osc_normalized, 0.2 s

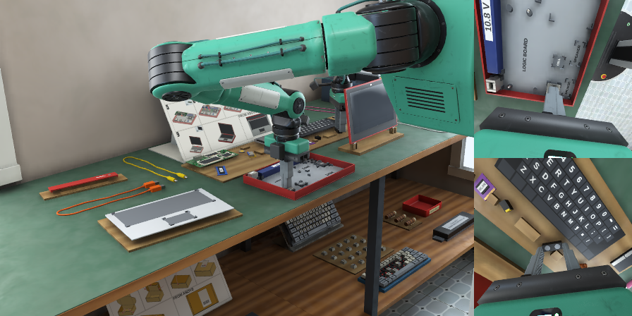R 616 -331 25, 0 0 -100, 82 -57 -1, 39. L 405 160 28, 0 0 -100, -100 -4 0, 0. Base. Camera -519 1151 582, 70 -63 -34, -67 -74 -3

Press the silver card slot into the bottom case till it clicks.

[0.000, 0.000, 0.000, 0.000, 0.000, 0.000, 0.39, -0.001, 0.000, -0.054, 0.000, 0.000, 0.000, 1.00, 0.000, 0.000, 0.000]
